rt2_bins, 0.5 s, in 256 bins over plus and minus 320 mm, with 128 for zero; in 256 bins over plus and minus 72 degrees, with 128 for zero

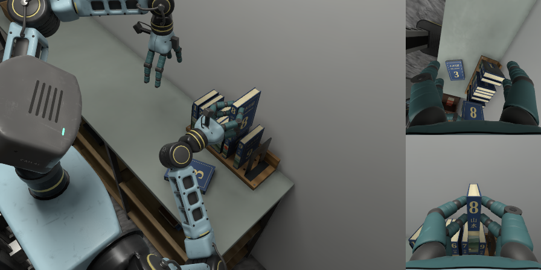R 544 -27 1103, 100 2 0, 2 -100 4, 17, tips 19 -15 130, 19 18 131, -19 17 130, -19 -16 131. L 496 228 1120, 0 0 -100, 94 34 0, 112, tips 19 66 131, 19 -66 131, -19 -66 131, -19 66 131. Base. Camera 34 -370 1748, 47 41 -78, 72 -69 7

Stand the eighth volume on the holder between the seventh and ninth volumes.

0 128 128 126 128 128 128 250 128 128 128 128 128 128 128 128 128 128 128 128 128 128 128 128 128 128 1 128 128 128 128 128 128 128 128 128 128 128 128 128 128 128
